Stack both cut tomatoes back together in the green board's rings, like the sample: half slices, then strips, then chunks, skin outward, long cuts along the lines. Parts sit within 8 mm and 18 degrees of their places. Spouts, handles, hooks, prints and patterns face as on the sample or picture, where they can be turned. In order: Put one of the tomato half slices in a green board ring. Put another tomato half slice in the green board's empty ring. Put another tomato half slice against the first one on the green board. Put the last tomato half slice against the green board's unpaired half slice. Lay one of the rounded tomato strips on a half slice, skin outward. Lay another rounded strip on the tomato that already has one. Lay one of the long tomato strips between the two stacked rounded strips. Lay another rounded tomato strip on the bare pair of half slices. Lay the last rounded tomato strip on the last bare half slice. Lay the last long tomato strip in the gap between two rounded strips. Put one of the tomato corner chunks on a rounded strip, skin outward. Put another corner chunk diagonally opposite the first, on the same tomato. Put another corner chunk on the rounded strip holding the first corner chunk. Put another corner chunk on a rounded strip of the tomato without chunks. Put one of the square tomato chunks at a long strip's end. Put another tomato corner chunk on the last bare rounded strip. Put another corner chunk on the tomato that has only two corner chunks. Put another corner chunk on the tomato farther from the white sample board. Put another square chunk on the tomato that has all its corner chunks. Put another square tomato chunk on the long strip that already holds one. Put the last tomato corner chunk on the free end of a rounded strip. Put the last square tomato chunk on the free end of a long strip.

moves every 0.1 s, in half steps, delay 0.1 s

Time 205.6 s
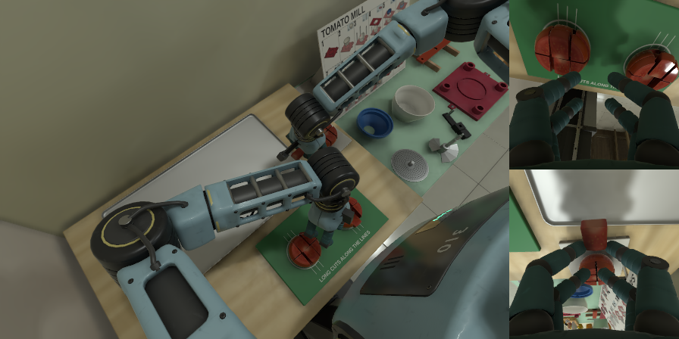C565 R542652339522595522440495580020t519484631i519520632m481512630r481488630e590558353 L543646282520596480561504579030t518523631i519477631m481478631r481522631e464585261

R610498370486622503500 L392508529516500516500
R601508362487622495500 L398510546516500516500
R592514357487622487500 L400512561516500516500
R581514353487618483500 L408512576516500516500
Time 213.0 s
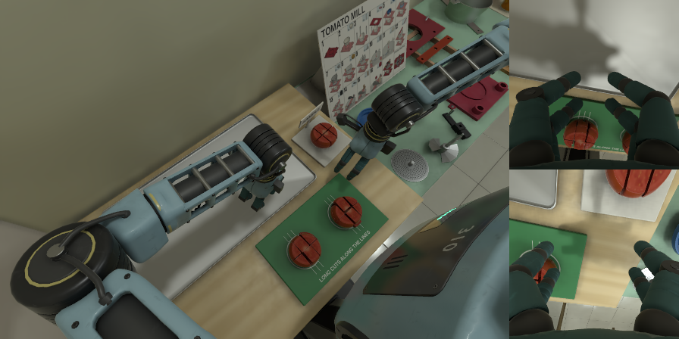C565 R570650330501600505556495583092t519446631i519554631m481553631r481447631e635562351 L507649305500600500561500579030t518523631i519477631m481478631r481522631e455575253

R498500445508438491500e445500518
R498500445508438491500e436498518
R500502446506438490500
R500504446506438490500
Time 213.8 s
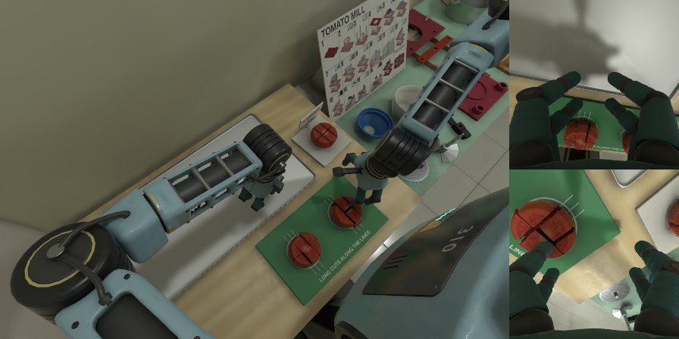C565 R570651313506599515487486598092t519446631i519554631m481554631r481446631e614564356 L507649305500600500561500579030t518523631i519477631m481478631r481522631e455575253

R500510446504440486500
R500508449502442485500
R499506455504448486500
R499502462503458488500
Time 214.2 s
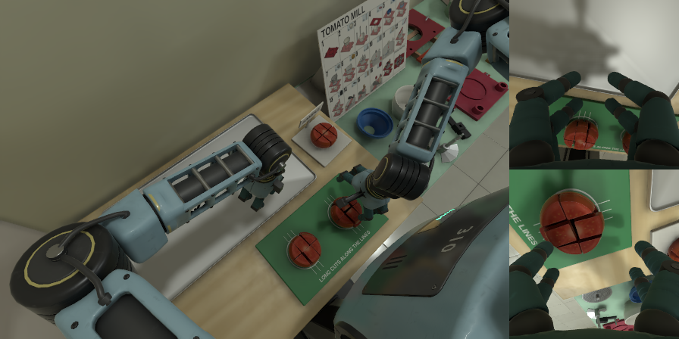C565 R569653305508598520454486587092t519446631i519554631m481554631r481446631e600566355 L507649305500600500561500579030t518523631i519477631m481478631r481522631e455575253

R500506472502470492500
R500514484500484496500
R502524492
R502530497
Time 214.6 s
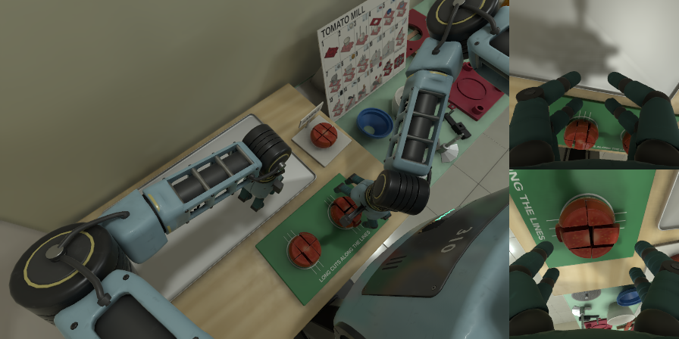C565 R569654301509597522440487579092t519446631i519554631m481554631r481446631e590568352 L507649305500600500561500579030t518523631i519477631m481478631r481522631e455575253

R503534499
R501532498
R501528498
R501522498
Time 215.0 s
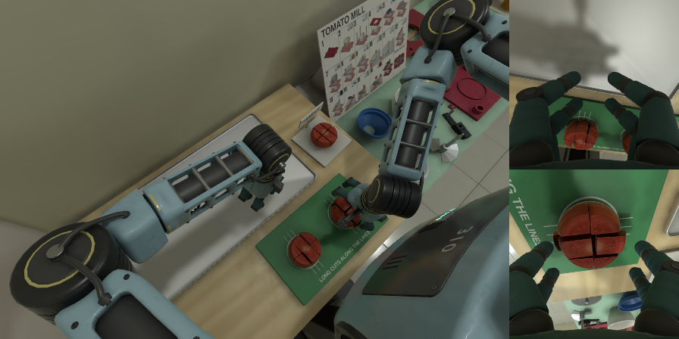C565 R569660300509597522439488578092t519446631i519554631m481554631r481446631e589572352 L507649305500600500561500579030t518523631i519477631m481478631r481522631e455575253

R501514498
hold
hold
hold
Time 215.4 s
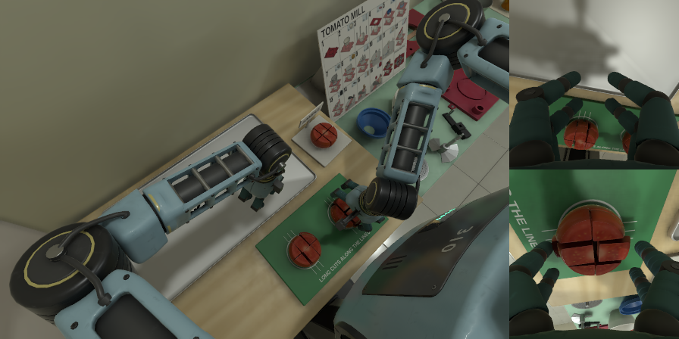C565 R569662300509597522439488578092t519446631i519554631m481554631r481446631e589573351 L507649305500600500561500579030t518523631i519477631m481478631r481522631e455575253

Rt500504500i500495500m500496500r500504500
Ri500495501m500495501r500505501
R501500498500498500500i500496500m500496500r500504500
Rt500503500i500495500m500495500r500505500
R501500498500500500500t500501500i500499500m500499500r500501500
Rt500504500i500496500m500496500r500504500
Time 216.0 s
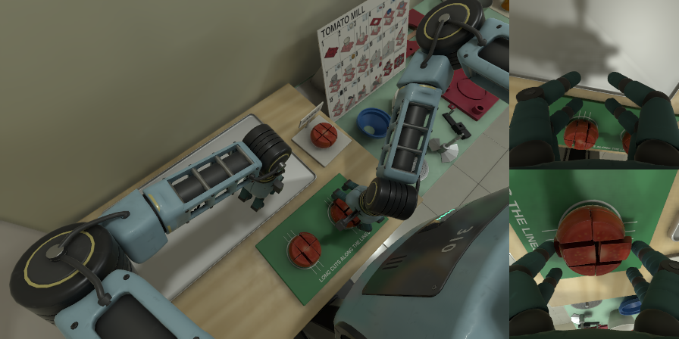C565 R569662300509597522438488578084t519450631i519550631m481549632r481451632e589573351 L507649305500600500561500579030t518523631i519477631m481478631r481522631e455575253

Rt499500500i500501500m500501500r500499500
hold
Rt500499500
Rt500499500
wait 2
Rt500494500i500506500m500507500r500493500
R501498498
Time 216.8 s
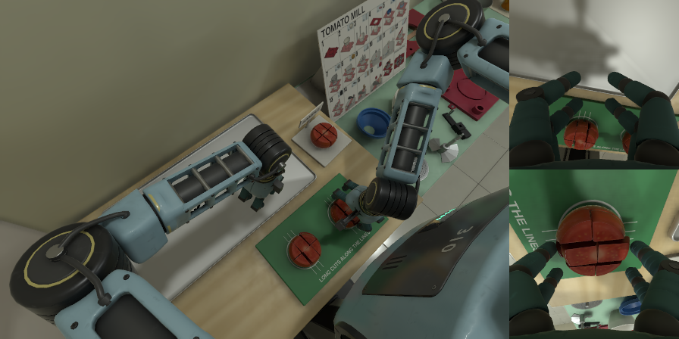C565 R569662300509597522439488578083t518450631i519549631m481549631r481451631e589573351 L507649305500600500561500579030t518523631i519477631m481478631r481522631e455575253

R501496498
R501494498
R501484498
R501474498
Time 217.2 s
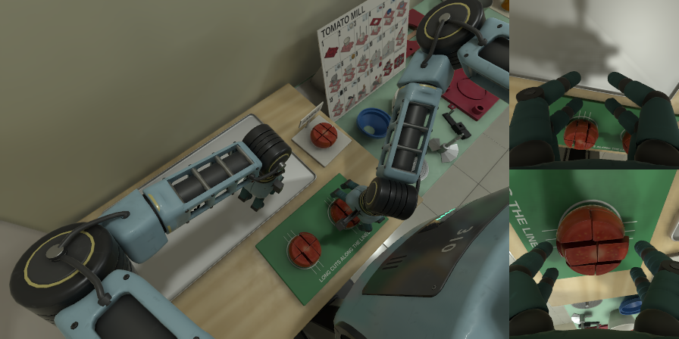C565 R569662300509597522439488578094t518445631i519554631m481555632r481445632e589573351 L507649305500600500561500579030t518523631i519477631m481478631r481522631e455575253

R503460499
R501450503
R491442515497498501500
R476440539493500503500
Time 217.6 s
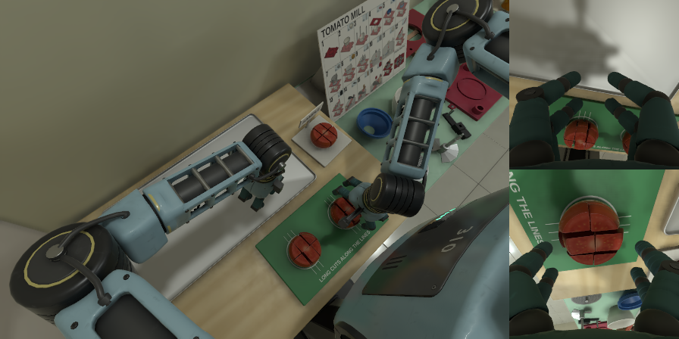C565 R569656300509597522439488578094t518445631i519555631m481556632r481444632e590570352 L507650305500600500561500579030t518523631i519477631m481478631r481522631e455575253

R466450580487500506500
R464464618479500508500
R484486644475500511500e685468503
R512504652474500512500e701506483
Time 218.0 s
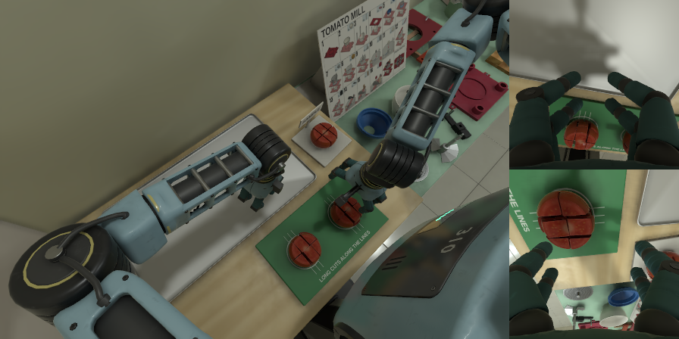C565 R565648308507598517439491579094t518445631i519555631m481556632r481444632e603558356 L507650305500600501561499579030t518523631i519477631m481478631r481522631e455575253

R540512631479500511500e682530465 Le501496503
R552512601486500508500e640524460
R541508560492500505500e581516469
hold
